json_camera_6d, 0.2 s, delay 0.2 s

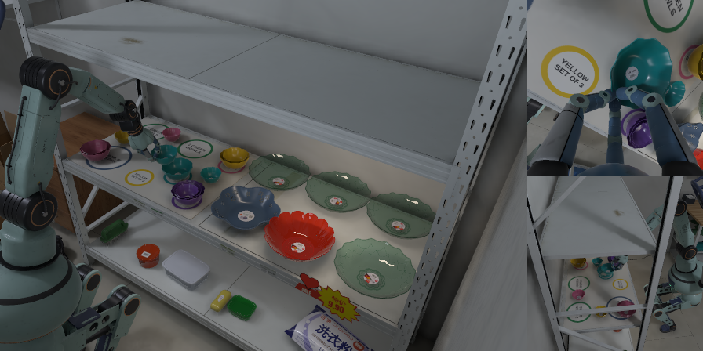R -430 -71 1735, 22 61 76, 95 4 -31, 0, tips 0 -7 146, 9 5 146, -6 3 146. Base. Camera 1070, 4 -82 -58
{"arm": {"position": [-0.430, -0.071, 1.735], "rotation": [0.225, -0.794, 0.565, 0.948, 0.045, -0.315], "gripper": 0.000, "thumb": [0.000, -0.007, 0.146], "index": [0.009, 0.005, 0.146], "middle": [-0.006, 0.003, 0.146]}, "base": [0.000, 0.000, 0.000]}

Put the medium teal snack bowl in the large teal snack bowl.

{"arm": {"position": [-0.413, -0.071, 1.734], "rotation": [0.229, -0.796, 0.561, 0.944, 0.040, -0.328], "gripper": 0.005, "thumb": [0.000, 0.006, 0.138], "index": [-0.008, -0.005, 0.134], "middle": [0.012, -0.006, 0.134]}, "base": [0.000, 0.000, 0.000]}
